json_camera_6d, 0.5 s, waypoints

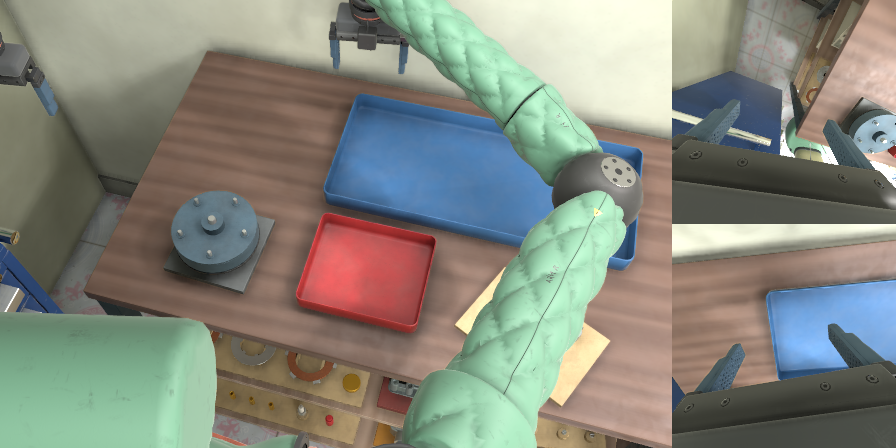R 61 -297 1310, 3 52 85, 99 10 -10, 110. L -533 -201 1185, 3 52 85, 99 10 -10, 110. Camera 1149, -3 -52 -85
{"right": {"position": [0.061, -0.297, 1.310], "rotation": [0.140, -0.849, 0.510, 0.990, 0.104, -0.099], "gripper": 0.110}, "left": {"position": [-0.533, -0.201, 1.185], "rotation": [0.141, -0.848, 0.511, 0.990, 0.105, -0.098], "gripper": 0.110}}

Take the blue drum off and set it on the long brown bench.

{"right": {"position": [0.061, -0.297, 1.310], "rotation": [0.140, -0.849, 0.510, 0.990, 0.104, -0.099], "gripper": 0.110}, "left": {"position": [-0.509, -0.188, 1.186], "rotation": [0.140, -0.847, 0.513, 0.990, 0.103, -0.100], "gripper": 0.061}}
